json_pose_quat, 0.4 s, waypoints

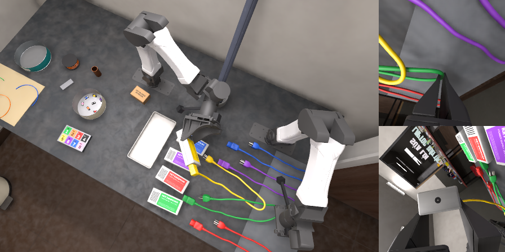R 277 -4 191, 98 16 -8, -14 44 -89, 58. L 335 417 36, 23 13 -97, -36 93 4, 6. Camera 431 87 962, -25 -13 -96, -46 89 0
{"right": {"position": [0.277, -0.004, 0.191], "rotation": [0.605, -0.431, 0.595, -0.305], "gripper": 0.058}, "left": {"position": [0.335, 0.417, 0.036], "rotation": [0.124, -0.181, 0.975, 0.046], "gripper": 0.006}}

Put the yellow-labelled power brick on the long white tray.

{"right": {"position": [0.281, -0.047, 0.149], "rotation": [0.572, -0.330, 0.727, -0.187], "gripper": 0.048}, "left": {"position": [0.372, 0.470, 0.028], "rotation": [0.237, -0.090, 0.967, 0.000], "gripper": 0.003}}
